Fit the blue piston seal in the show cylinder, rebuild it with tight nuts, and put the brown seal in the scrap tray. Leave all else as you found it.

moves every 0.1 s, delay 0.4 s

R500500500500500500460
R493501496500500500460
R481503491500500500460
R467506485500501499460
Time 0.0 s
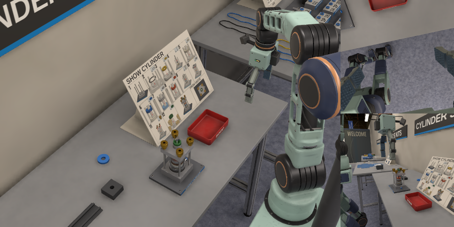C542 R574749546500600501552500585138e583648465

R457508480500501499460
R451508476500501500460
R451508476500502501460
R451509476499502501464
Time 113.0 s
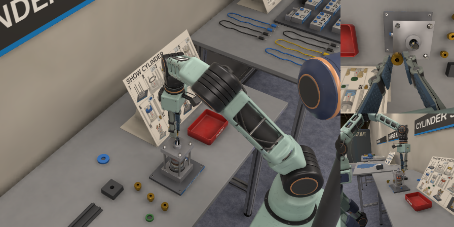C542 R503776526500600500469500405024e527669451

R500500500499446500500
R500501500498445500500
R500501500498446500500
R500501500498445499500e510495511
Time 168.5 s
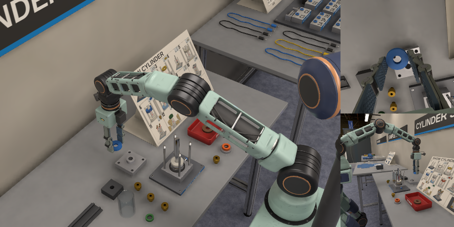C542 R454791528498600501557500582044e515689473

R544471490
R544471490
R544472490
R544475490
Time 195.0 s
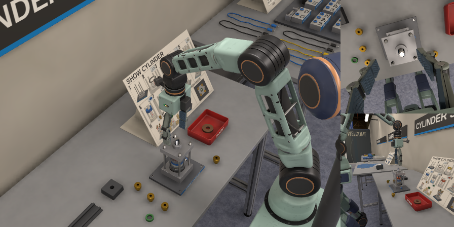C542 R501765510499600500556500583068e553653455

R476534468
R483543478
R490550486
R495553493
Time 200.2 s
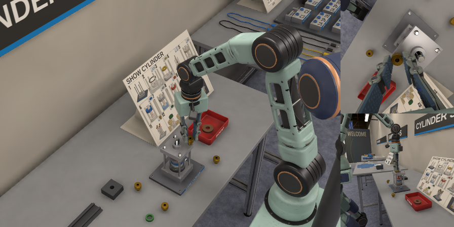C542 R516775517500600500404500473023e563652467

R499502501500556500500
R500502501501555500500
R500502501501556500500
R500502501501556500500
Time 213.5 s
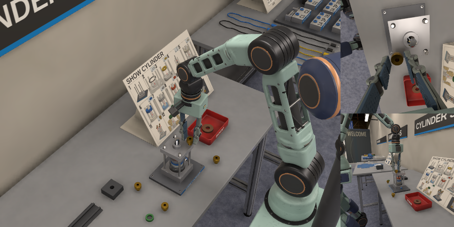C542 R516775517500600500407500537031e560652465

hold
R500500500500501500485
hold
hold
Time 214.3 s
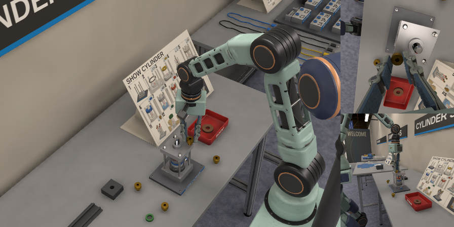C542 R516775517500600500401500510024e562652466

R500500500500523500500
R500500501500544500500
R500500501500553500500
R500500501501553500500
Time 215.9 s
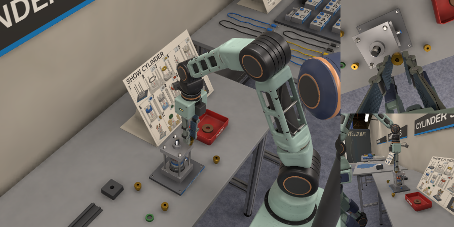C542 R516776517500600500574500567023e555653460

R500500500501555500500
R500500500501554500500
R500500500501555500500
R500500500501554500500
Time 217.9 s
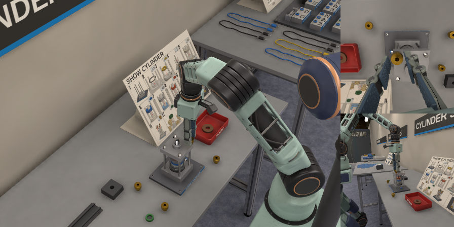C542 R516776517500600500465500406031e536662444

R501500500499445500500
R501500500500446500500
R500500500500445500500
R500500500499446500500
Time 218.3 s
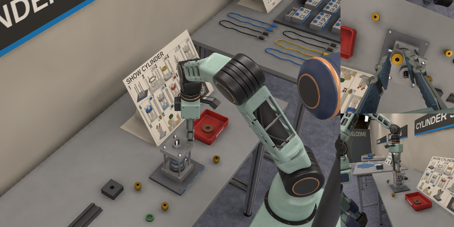C542 R516776517500600500519500402031e541658449

R500500501499446499500
R500500501499446499500e508497507
R499500500499444500500
R500500499499445500500
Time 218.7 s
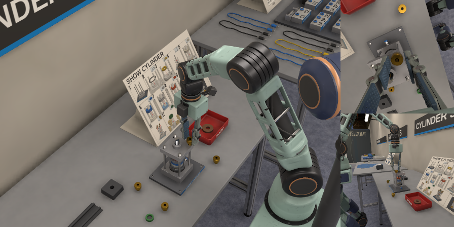C542 R516776517500600500585500447031e548655454

R501500500499446500500
R500500500499446500500
R499500500499445500500
R500500500500445500500
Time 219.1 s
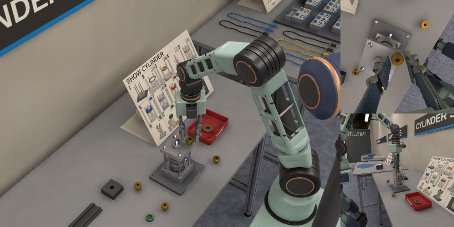C542 R516776517500600500598500518031e551654457

R500500500500446500500e505499504
R500500500499446500500
R500500500499445500500
R500500500499445500500
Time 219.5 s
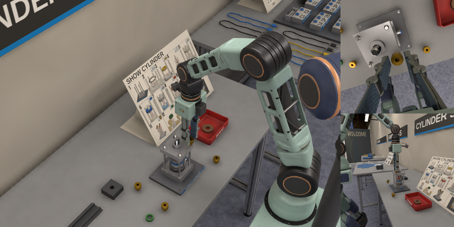C542 R516776517500600500554500584031e555653460

R500500499499445500500
R500500500500445500500
R500499500500445500500
R500499499499445500500
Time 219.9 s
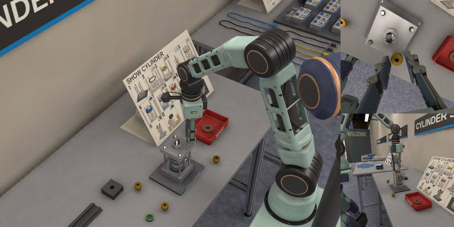C542 R516776517500600500475500597031e558653462

R500500500499450500500e502500502
R500500500500469500500
R500500500500488500500
hold
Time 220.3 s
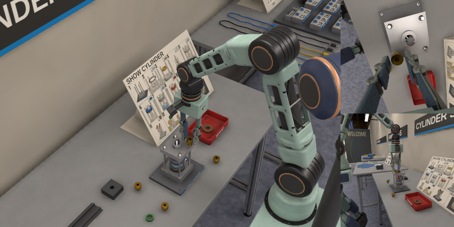C542 R516775517500600500407500537031e561652466

hold
hold
R500500500500501500485
hold
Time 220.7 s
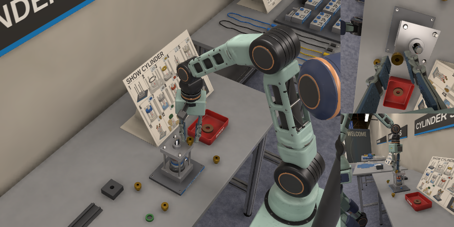C542 R516775517500600500400500509031e561652466

hold
hold
hold
hold
R500500500500512500490
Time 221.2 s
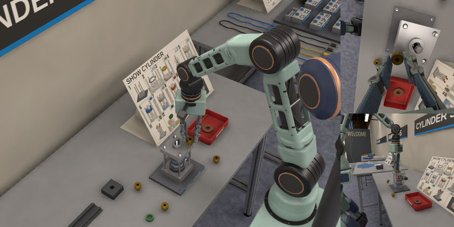C542 R516775517500600500401500510024e561652466

R500500500500534500500
R500500500501549500500
R500500500501554500500
R500500500501555500500
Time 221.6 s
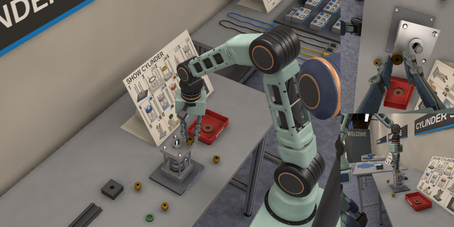C542 R516775517500600500401500510024e561652466

R500500500501555500500
R500500500501554500500
R500500500501555500500
R500500501501554500500
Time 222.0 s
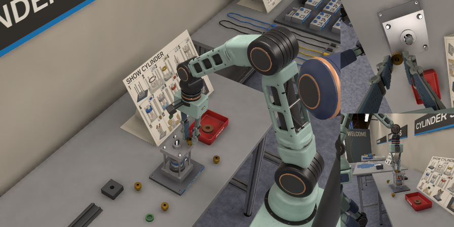C542 R516776517500600500426500567024e560652464

R500500501502555500500
R500500501502556500500
R500500501502556500500e490501491
R500500501501554500500
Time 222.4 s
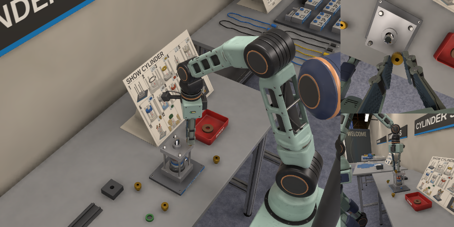C542 R516776517500600499500501600024e557653462

R500500501501555499500
R500500501502554499500
R500500501502555499500
R500500501501554500500
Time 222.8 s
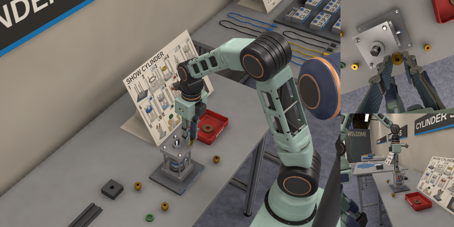C542 R516776517499600500581501559024e553653459

R500500501501554500500
R500500501501555500500
R500500500501554500500e486507487
R500500500501555500500
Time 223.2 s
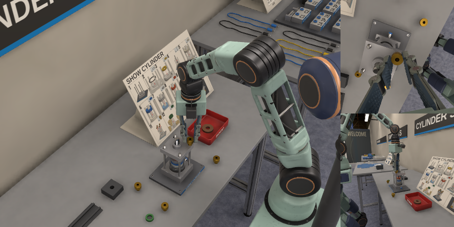C542 R516776517500600500600500490024e550654456

R500500500502555500500
R500500500502555500500
R500500500502554500500
R500500500501542500500
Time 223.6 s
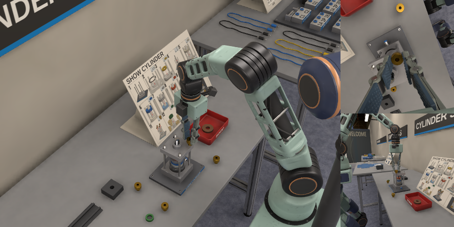C542 R516776517500600499561499421024e545656452

R500500500501521500500
hold
hold
hold
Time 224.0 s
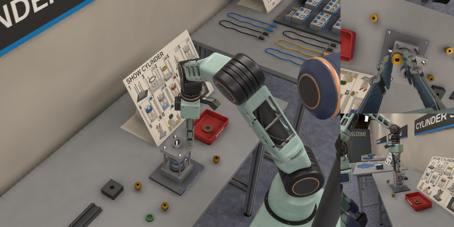C542 R516776517500600499483499402024e538660446

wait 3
R500501499
hold
hold
R500501500501500500510
R500501500501500500507
hold
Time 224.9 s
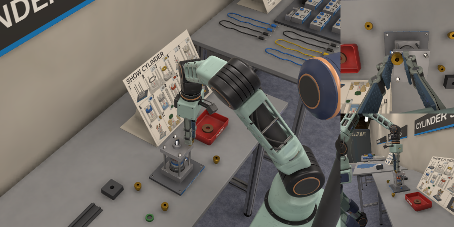C542 R516776517500600499465499406024e536661445

hold
R500500500500488499500
R500500500499466499500
R500499500499450500500
R501499501499446500500
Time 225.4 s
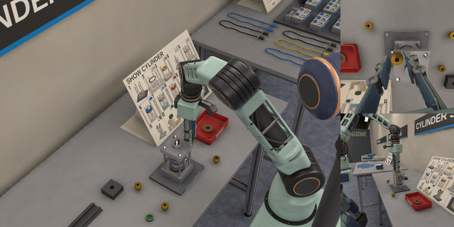C542 R516777517500600500465500406031e536661445

R500500500499445500500e514492511
R499500500499445500500
R500500500499446500500
R501500500500446500500
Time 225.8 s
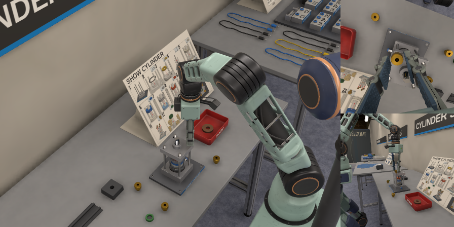C542 R516777517500600500519500402031e543658450

R500500500500446500500
R500500500499446499500
R500500501499446499500
R500500501499445500500
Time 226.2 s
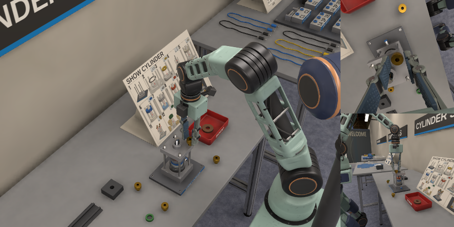C542 R516776517500600500585500448031e549655454

R500500500499445500500
R500500500499446500500e506499505
R500500500499446500500
R500500499499446500500
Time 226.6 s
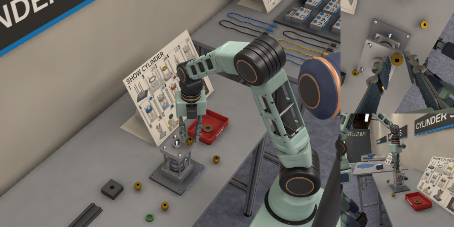C542 R516776517500600500596500527031e553654459

R500500500500445500500
R500500500500445500500
R500500500499445500500
R500500500499446500500
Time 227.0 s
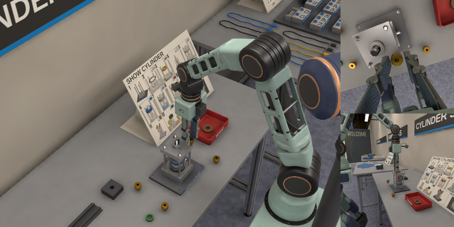C542 R516776517500600500545500589031e556653461

R500500500499445500500
R500500499499445500500
R500500499499445500500e503499502
R500500500500445500500
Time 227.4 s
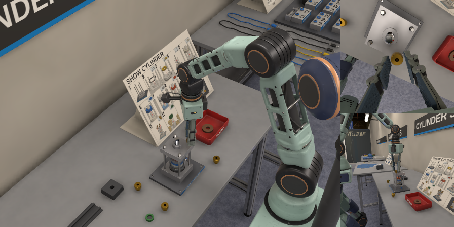C542 R516776517500600500465500594031e559653464

R500500500500457500500
R500500500500479500500
hold
hold
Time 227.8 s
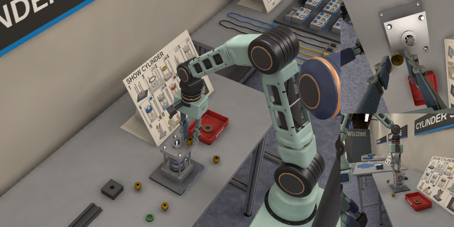C542 R516776517500600500407500538031e561652466

R500500500500501500485
hold
hold
hold
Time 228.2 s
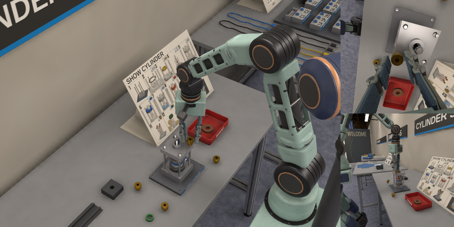C542 R516776517500600500400500509031e561652466

hold
hold
R500500500500504500490
R500500500500523500500
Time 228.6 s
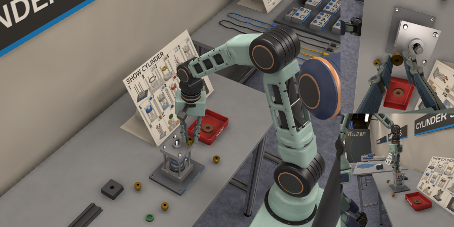C542 R516776517500600500400500510024e561652466

R500500500500543500500
R500500500501553500500
R500500500501555500500
R500500500501555500500
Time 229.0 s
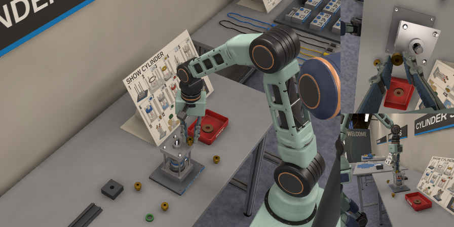C542 R516776517500600500401500517023e561652466

R500500501501554500500
R500500501501554500500
R501500501501554500500
R501500500501555500500
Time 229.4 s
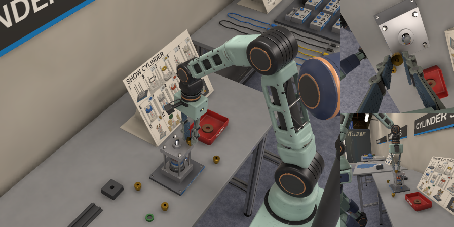C542 R516776517500600500434500575023e559653464

R500500500502555500500e492501491
R500500500502554500500
R500500500501554499500
R500500500501555499500
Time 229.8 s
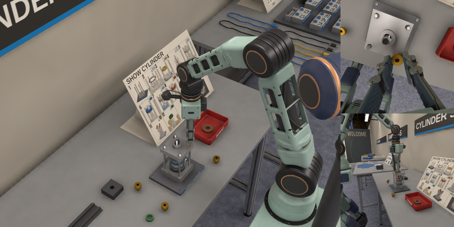C542 R516776517500600499521501598023e556653462

R500500500501555500500
R500500500501556500500
R500500500501555500500
R500500500501555500500e487504489
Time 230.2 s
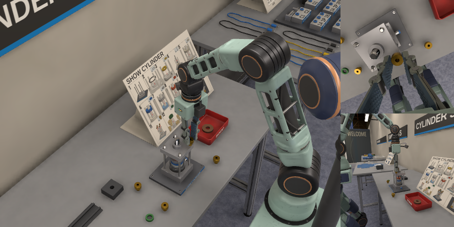C542 R516776517500600500586500551023e553654459

R500500500501554500500
R500499500501554500500
R500499500501555500500
R500499500501554501500
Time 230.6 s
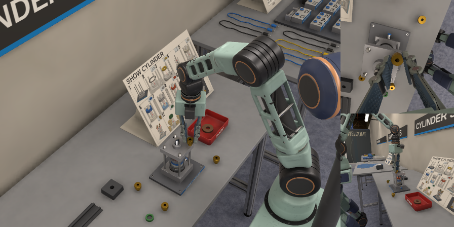C542 R516777517500600500598500480023e550654456

R500499500502554500500
R500499500502555500500
R500499499502551500500e482511484
R500499500501531500500
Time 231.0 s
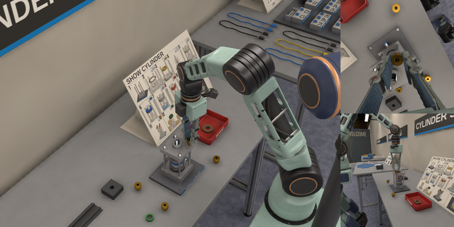C542 R516777517500600499543499410023e543657451

R500499500501511500500
hold
hold
hold
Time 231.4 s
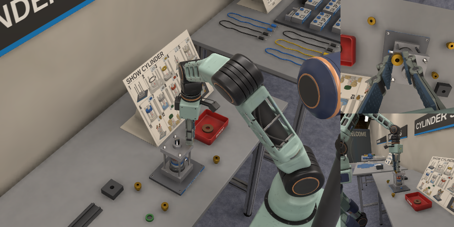C542 R516777517500600499474499404023e537661446

hold
hold
R500498500
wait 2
R500498500500500499514
R500497500
R500488500501499500500
R500480499501497500500
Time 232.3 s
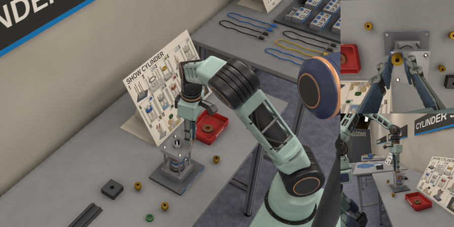C542 R516777517500600499465499406023e536661445

R498475495500487500500
R495475490499474499500
R489484479499461499500
R483497468499453499500
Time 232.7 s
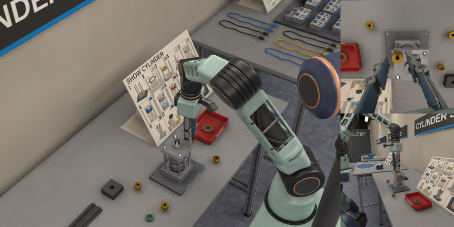C542 R516773517500600500466500406037e537661444

R480509462500450500500
R480515463500451500500
R481520464499450499500
R482525466499450499500
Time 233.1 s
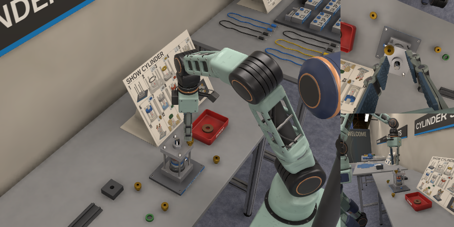C542 R512766508501600500520500402037e550654442

R485532471499450500500
R488537476498450500500
R489540479498450500500e478511504
R490540480499450500500
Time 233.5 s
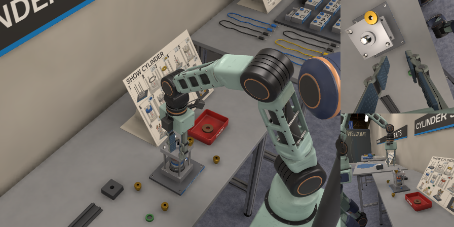C542 R504772494501600501576500436037e553652441

R490541479499449500500
R490539481499451501500
R492532485499452501500
R495524488499455501500
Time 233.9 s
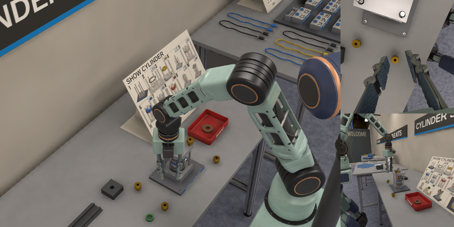C542 R499789484501600500600499506037e545656442

R497513493499472501500
R499504498499490500500
R500499500
hold
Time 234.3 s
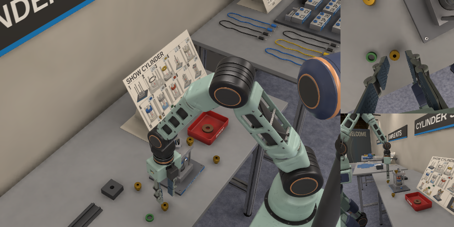C542 R495804476500600501570499572037e535662447

R500501500
R500507500
R500513500
R500514500
R500510500500500500479
